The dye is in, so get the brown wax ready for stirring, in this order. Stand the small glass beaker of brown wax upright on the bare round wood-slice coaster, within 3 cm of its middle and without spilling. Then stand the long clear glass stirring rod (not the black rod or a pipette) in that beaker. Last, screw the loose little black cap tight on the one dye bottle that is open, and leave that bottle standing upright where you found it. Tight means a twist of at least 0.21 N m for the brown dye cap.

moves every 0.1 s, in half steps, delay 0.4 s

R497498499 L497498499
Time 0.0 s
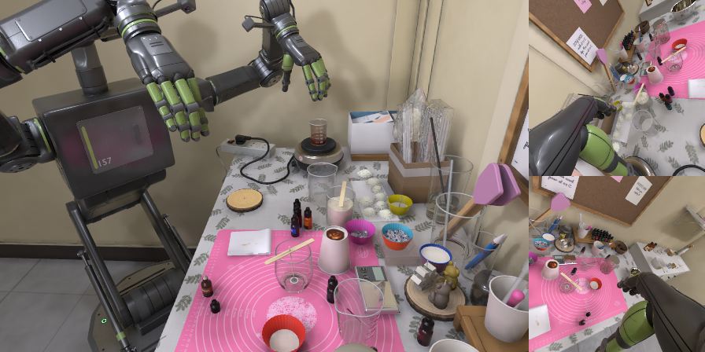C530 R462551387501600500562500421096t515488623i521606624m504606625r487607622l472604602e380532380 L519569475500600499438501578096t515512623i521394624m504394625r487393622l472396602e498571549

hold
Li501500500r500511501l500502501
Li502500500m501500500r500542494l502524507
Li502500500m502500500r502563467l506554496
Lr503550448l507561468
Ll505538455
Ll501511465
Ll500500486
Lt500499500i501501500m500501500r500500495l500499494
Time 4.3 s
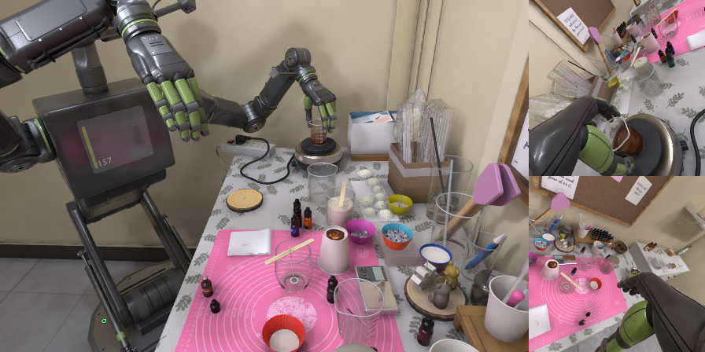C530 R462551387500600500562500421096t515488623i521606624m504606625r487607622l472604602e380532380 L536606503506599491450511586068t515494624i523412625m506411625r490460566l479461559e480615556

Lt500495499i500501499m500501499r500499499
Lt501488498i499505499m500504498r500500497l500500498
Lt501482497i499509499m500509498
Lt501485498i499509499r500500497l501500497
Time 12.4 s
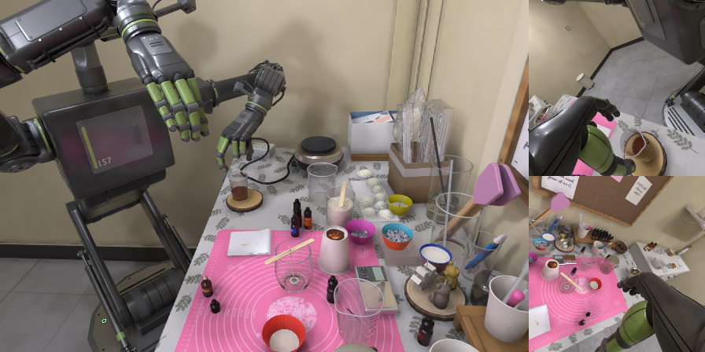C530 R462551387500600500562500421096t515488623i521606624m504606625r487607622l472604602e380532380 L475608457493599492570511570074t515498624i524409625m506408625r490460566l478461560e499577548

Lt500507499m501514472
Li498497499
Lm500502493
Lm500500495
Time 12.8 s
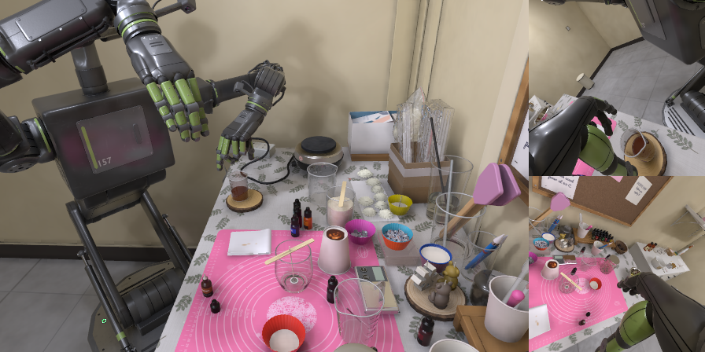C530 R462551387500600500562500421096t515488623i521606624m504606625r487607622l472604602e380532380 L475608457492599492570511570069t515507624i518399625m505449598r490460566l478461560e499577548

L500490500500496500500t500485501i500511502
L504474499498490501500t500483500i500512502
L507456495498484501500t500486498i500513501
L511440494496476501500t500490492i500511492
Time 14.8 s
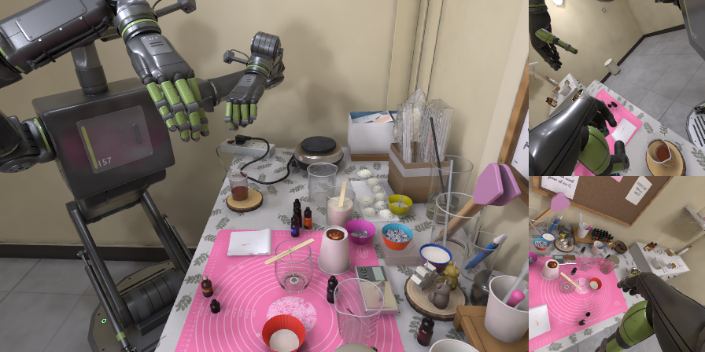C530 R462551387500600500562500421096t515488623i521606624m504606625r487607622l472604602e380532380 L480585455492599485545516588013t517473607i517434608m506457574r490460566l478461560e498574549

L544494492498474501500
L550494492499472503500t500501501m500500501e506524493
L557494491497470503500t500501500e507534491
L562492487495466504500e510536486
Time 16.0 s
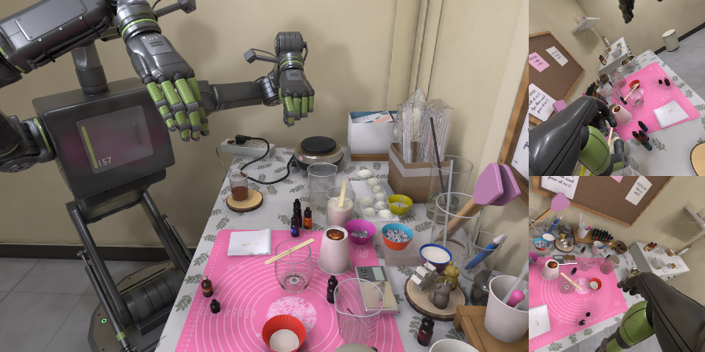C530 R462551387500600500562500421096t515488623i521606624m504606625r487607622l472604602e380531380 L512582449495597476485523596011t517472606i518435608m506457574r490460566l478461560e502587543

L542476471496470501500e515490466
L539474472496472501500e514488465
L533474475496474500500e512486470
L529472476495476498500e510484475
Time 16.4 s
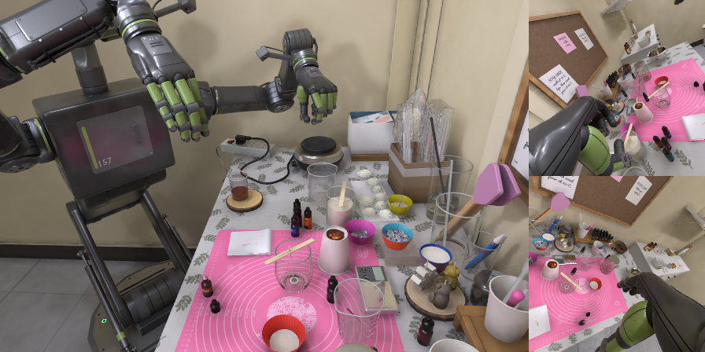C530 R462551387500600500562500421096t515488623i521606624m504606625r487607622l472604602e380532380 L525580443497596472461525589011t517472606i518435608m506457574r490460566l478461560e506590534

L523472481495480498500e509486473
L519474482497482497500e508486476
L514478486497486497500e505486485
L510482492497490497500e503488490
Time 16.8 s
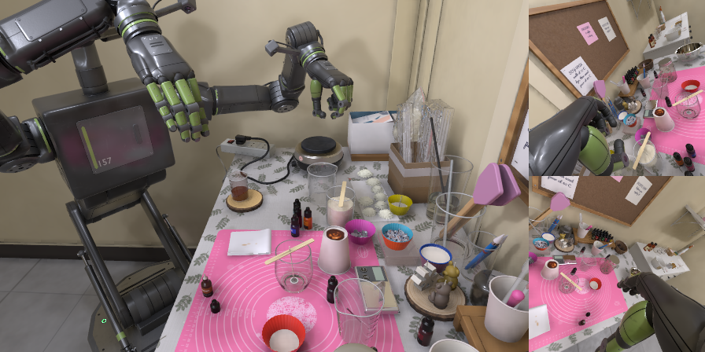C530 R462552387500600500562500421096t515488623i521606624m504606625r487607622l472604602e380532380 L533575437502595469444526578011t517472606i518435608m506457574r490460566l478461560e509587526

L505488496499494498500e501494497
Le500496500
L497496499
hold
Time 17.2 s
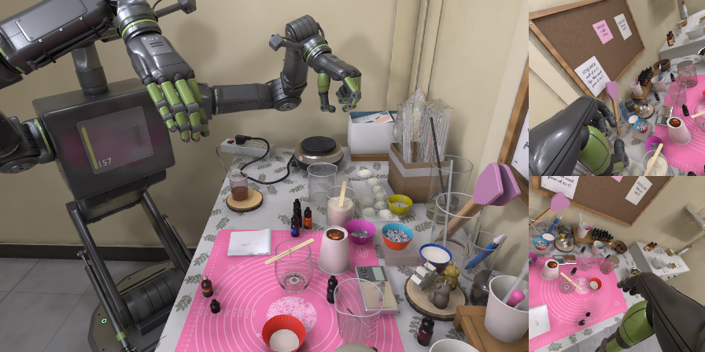C530 R462551387500600500562500421096t515488623i521606624m504606625r487607622l472604602e380532380 L538570433507594467435529570011t517472606i518435608m506457574r490460566l478461560e511584521

hold
hold
hold
hold
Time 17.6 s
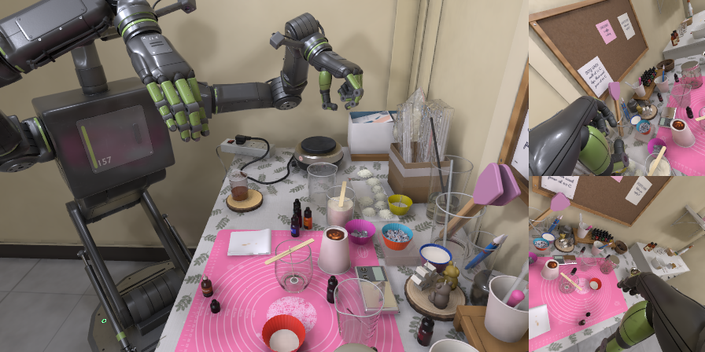C530 R462551387500600500562500421096t515488623i521606624m504606625r487607622l472604602e380531380 L539569433508594467434529569011t517472606i518435608m506457574r490460566l478461560e511583521

L496496501
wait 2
L500498500498498501500
L519500495498490501500
L541502491496480501500
L565504486495472504500
L582506484495466504500
L589506481495462504500
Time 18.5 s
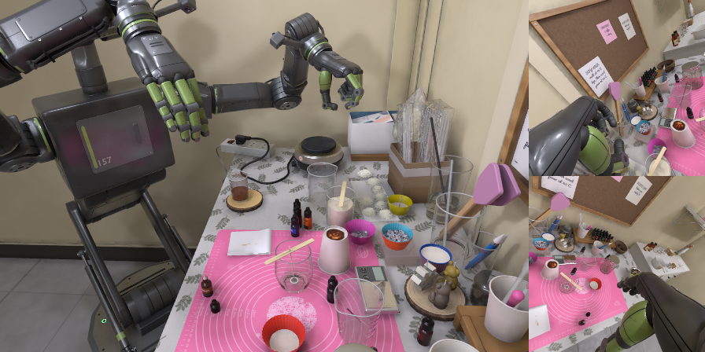C530 R462551387500600500562500421096t515488623i521606624m504606625r487607622l472604602e380531380 L539569433508594467433530568011t517472606i518435608m506457574r490460566l478461560e511583521

L591506480494460502500
L588506479494460502500
L587506480494460502500
L588512479494462502500
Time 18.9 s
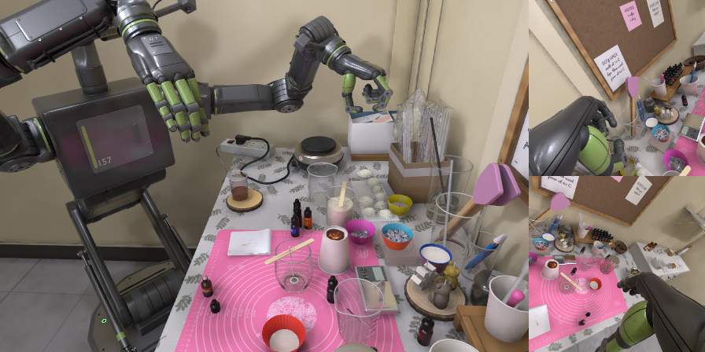C530 R462551387500600500562500421096t515488623i521606624m504606625r487607622l472604602e380531380 L555571430512593466419529551011t517472606i518435608m506457574r490460566l478461560e512583515

L586520478494464502500
L569528478496472501500
L547536478498482501500
L531542480497488499500
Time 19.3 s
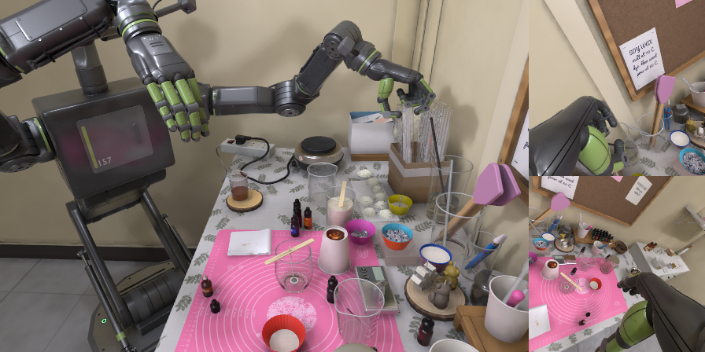C530 R462551387500600500562500421096t515488623i521606624m504606625r487607622l472604602e380531380 L575573426519593467407527524011t517472606i518435608m506457574r490460566l478461560e513582502

L523548483
L515546484
L510538486
L503520490
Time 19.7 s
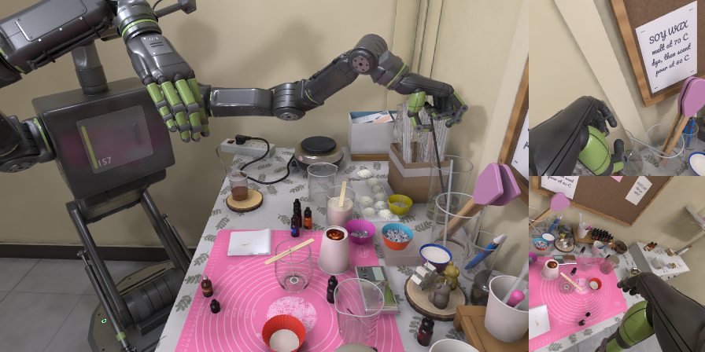C530 R462551387500600500562500421096t515488623i521606624m504606625r487607622l472604602e380531380 L589580421522593469404525507011t517472606i518435608m506457574r490460566l478461560e512581490

hold
hold
L497496503
L499498503
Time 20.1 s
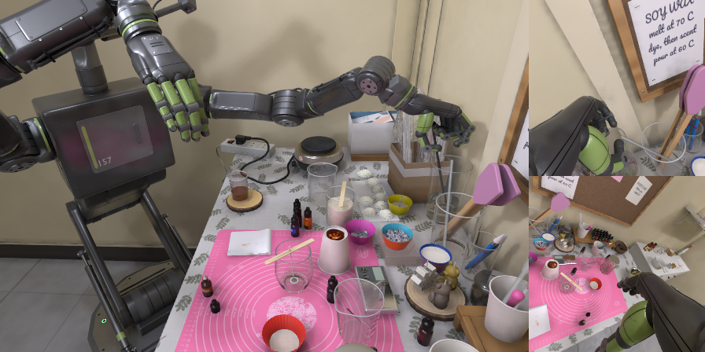C530 R462551387500600500562500421096t515488623i521606624m504606625r487607622l472604602e380531380 L592590418523592469404526505011t517472606i518435608m506457574r490460566l478461560e511584487

L503508501500498500500
L506518500
L506524500
L506524500
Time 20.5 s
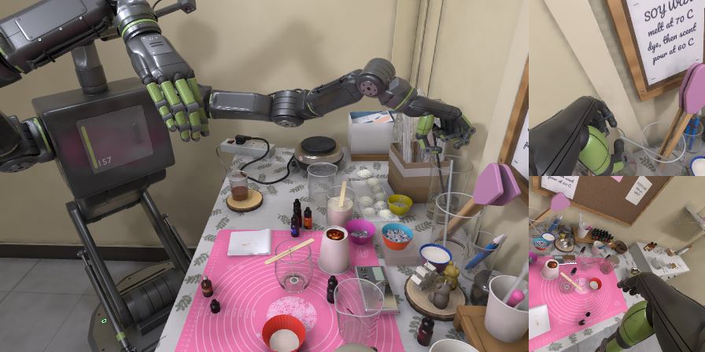C530 R462551387500600500562500421096t515488623i521606624m504606625r487607622l472604602e380531380 L592590418523592469404526505011t517472606i518435608m506457574r490460566l478461560e511585487

L504522499
L502520493e500500500
L499518492e499502498
L499516492
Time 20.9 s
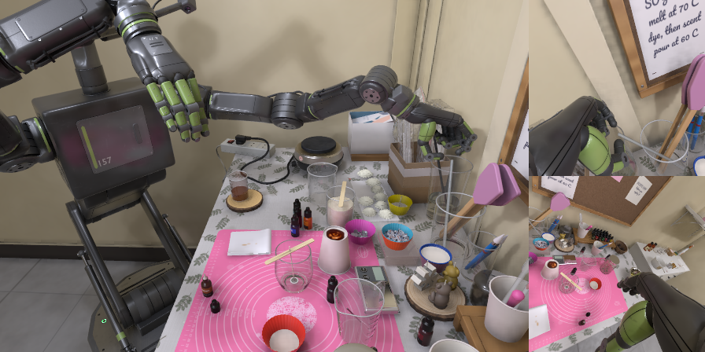C530 R462551387500600500562500421096t515488623i521606624m504606625r487607622l472604602e380531380 L594595418523592469404526505011t517472606i518435608m506457574r490460566l478461560e511586487

hold
hold
hold
Lt500495500i500505500
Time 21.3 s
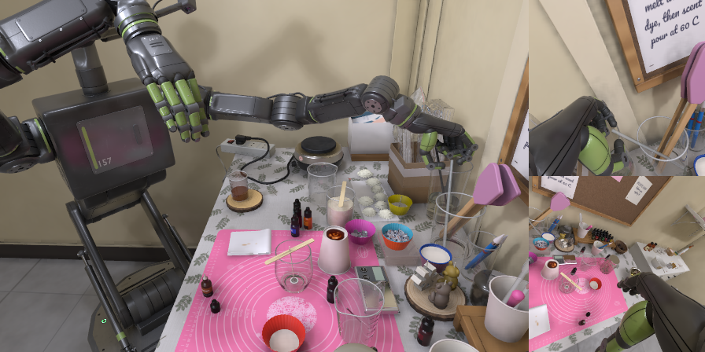C530 R462551387500600500562500421096t515488623i521606624m504606625r487607622l472604602e380532380 L595600416524592469404526504011t517472606i518435608m506457574r490460566l478461560e511587487

hold
Li500505500
Li500505500
Lt500499500i501505500
Lt500502500i501506500
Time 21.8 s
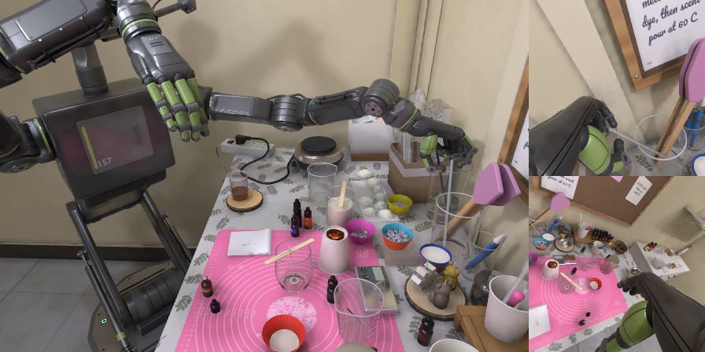C530 R462551387500600500562500421096t515488623i521606624m504606625r487607622l472604602e380531380 L595601416524592469404526504008t517469606i518437608m506457574r490460566l478461560e511588486

Lt500504500i501506500
Li500505499
Lt500497499i500502498
Lt500495500i500502499
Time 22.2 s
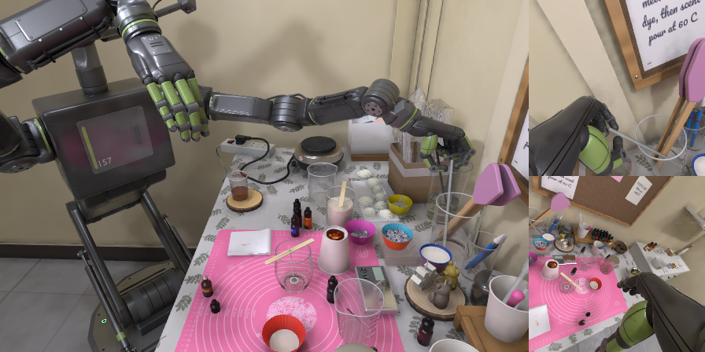C530 R462551387500600500562500421096t515488623i521606624m504606625r487607622l472604602e380531380 L595601416524592469404526504002t517466606i519443608m506457574r490460566l478461560e511588486

hold
Lt501500500i500501500
Lt501498498i501504497m500500498r500500499l501500499
Lt501494497i502507496m500500497r500500497l501500497
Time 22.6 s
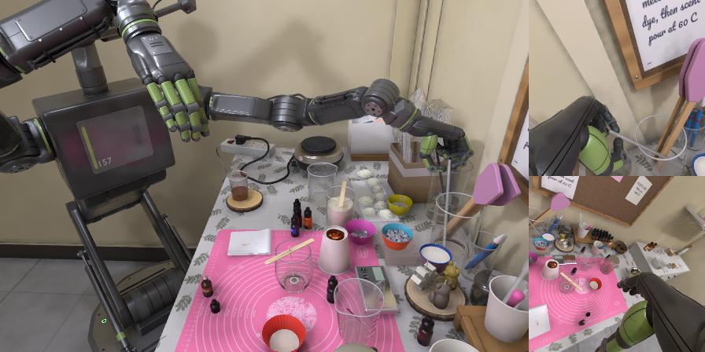C530 R462551387500600500562500421096t515488623i521606624m504606625r487607622l472604602e380531380 L595601416524592469404526504001t517468606i519447607m506457574r490460566l478461560e511588486

Lt500493497i501507496m500500497
Lt500493497i501508496m500500497r500500497l501500497
Lt501492496m500500497r500500497l501499497
Lm500500497
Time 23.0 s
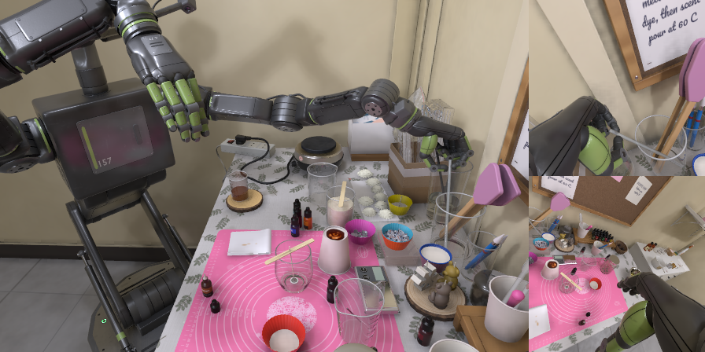C530 R462551387500600500562500421096t515488623i521606624m504606625r487607622l472604602e380531380 L595601416523592469404526504000t518466606i519448607m506457573r490460565l479461559e511588486

Lm500500497r500500497l500500498
Lt500492496m500500497l500500498
Lm500500497r500499497l500500498
hold
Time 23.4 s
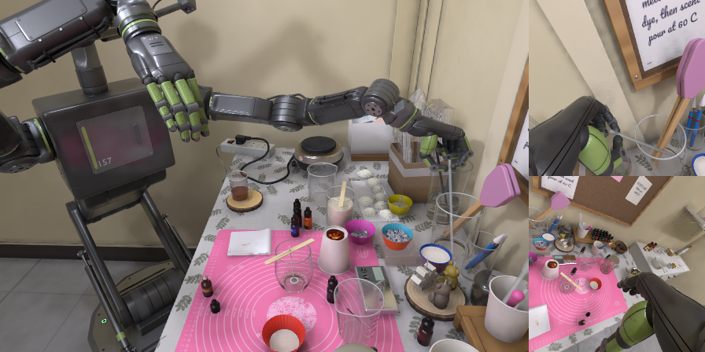C530 R462551387500600500562500421096t515488623i521606624m504606625r487607622l472604602e380531380 L595601416523592469404526505000t518465606i520449607m506457569r490460561l479461555e511588486

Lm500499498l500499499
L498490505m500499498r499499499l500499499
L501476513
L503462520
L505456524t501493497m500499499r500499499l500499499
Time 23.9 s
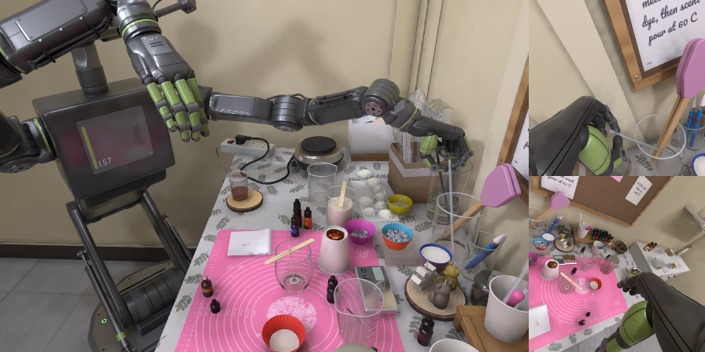C530 R462551387500600500562500421096t515488623i521606624m504606625r487607622l472604602e380531380 L595601416523592469404526505000t517465606i520449607m506457565r491459558l479460552e511588486

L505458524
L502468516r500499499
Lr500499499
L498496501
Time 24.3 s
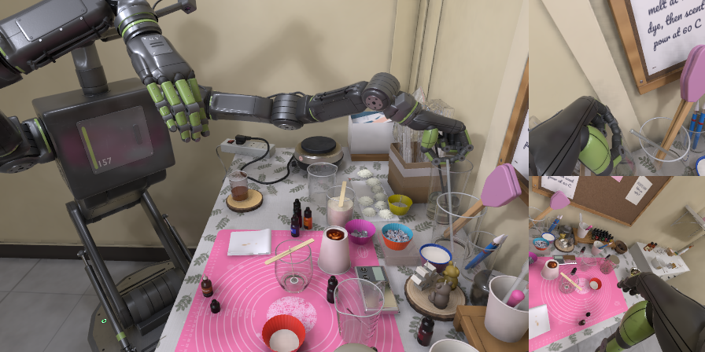C530 R462551387500600500562500421096t515488623i521606624m504606625r487607622l472604602e380531380 L596597418523592469404526505000t517462605i520452606m506456563r490459557l479459552e511586487

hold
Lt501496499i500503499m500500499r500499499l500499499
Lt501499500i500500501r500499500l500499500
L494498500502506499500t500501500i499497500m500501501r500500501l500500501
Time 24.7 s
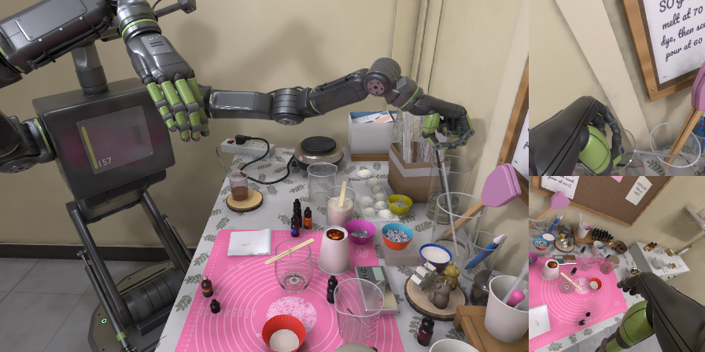C530 R462551387500600500562500421096t515488623i521606624m504606625r487607622l472604602e380531380 L597591421523592469404526505000t517462605i520451606m506455562r490457556l478458551e512583488

L489502500506514498500t500505501i499491501m500501505r500501504l501502503
L482508498509522495500t500508502i498486501m500501510r500501506l501503507
L479510495511528494500t500508502i498487501m500501510r500502505l501502507
L480510497509530495500t500505500r500501504l500501505
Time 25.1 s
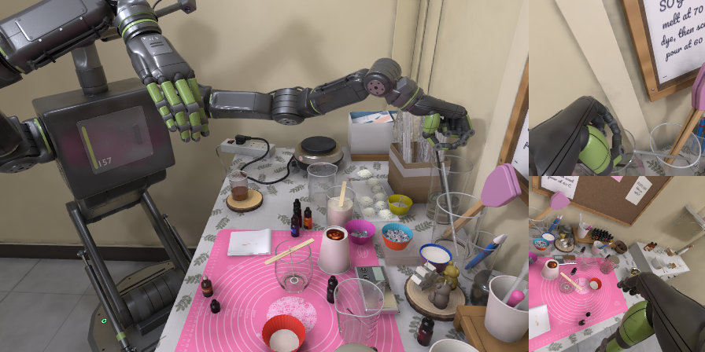C530 R462551387500600500562500421096t515488623i521606624m504606625r487607622l472604602e380531380 L597591421523592469404526505000t518462606i520451607m506455562r490457555l478457550e512583488

L481508496509526495500l500501502
L487512494507518497500m500500501r500500502l500500502
L491514488504510499500m500500501r500500502
L494518485500504500500
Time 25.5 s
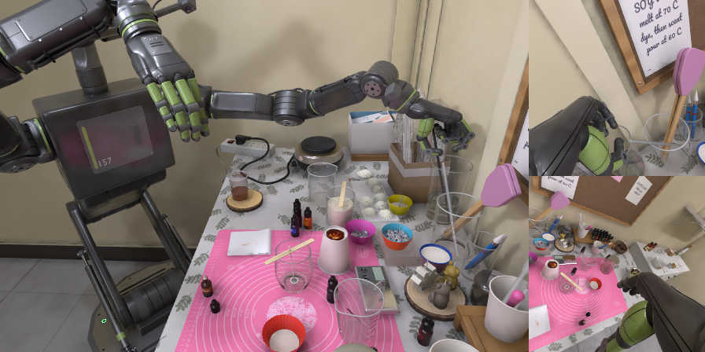C530 R462551387500600500562500421096t515488623i521606624m504606625r487607622l472604602e380531380 L594593420521593471407528523009t517470608i518436608m506457572r490459562l479461557e512585491

L496520484r500500502
L499518485r500501501
L498516488r500501501
L497510493
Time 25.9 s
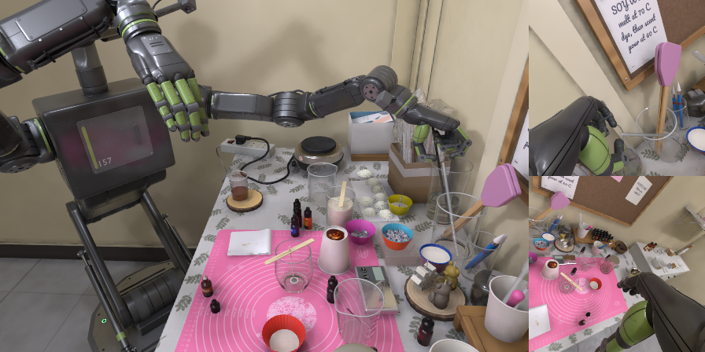C530 R462551387500600500562500421096t515488623i521606624m504606625r487607622l472604602e380531380 L592597419520594473411529535011t517471607i517434608m506457574r490459564l478461560e512587493

hold
Lt500499500
hold
hold
